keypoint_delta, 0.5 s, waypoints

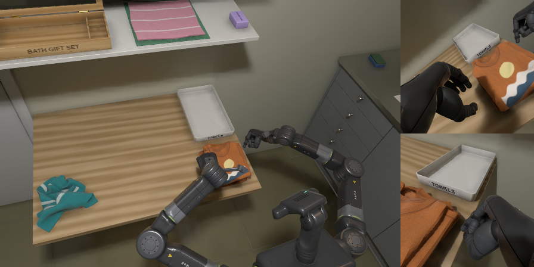R 332 1207 929, -46 87 -19, -39 0 92, 0, tips 21 44 80, 17 48 125, 6 43 74, -10 40 66, -22 39 60. L 145 1091 709, 7 99 16, 17 14 -97, 31, tips 15 -24 124, 21 -70 125, 4 -70 125, -13 -70 122, -28 -72 109. Base. Camera 1244, 7 77 63, 100 -9 0

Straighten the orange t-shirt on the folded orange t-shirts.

R490500498t500500500i500500500m500500500r500500501l500500500 L500500500499499504501501496t500500500i500501500m500500500r500499500l500499500 B500500500
